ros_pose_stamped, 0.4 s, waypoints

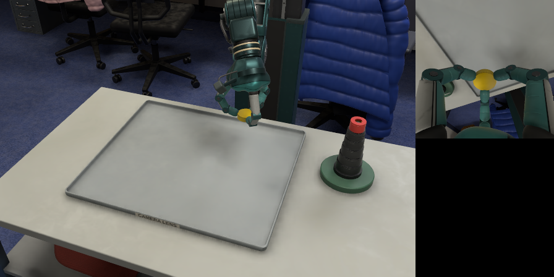R 506 83 149, 1 -1 -100, -83 -56 0, 35, tips 0 -26 136, 23 13 136, -22 13 135. Base. Camera 1368 308 755, -75 -28 -60, -34 94 -1
pose: {position: {x: 0.5058, y: 0.0829, z: 0.1490}, orientation: {x: 0.884, y: -0.468, z: 0.005, w: 0.000}}
gripper: {position: 0.0351}
thumb: {thumb_x: 0.0000, thumb_y: -0.0261, thumb_z: 0.1357}
index: {index_x: 0.0226, index_y: 0.0130, index_z: 0.1355}
middle: {middle_x: -0.0220, middle_y: 0.0127, middle_z: 0.1353}
base: {forward: 0.0000, left: 0.0000, turn_left: 0.000}

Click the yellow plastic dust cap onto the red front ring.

pose: {position: {x: 0.4839, y: 0.2242, z: 0.1950}, orientation: {x: 0.946, y: -0.325, z: 0.001, w: -0.001}}
gripper: {position: 0.0203}
thumb: {thumb_x: 0.0000, thumb_y: -0.0189, thumb_z: 0.1319}
index: {index_x: 0.0111, index_y: 0.0061, index_z: 0.1291}
middle: {middle_x: -0.0115, middle_y: 0.0067, middle_z: 0.1294}
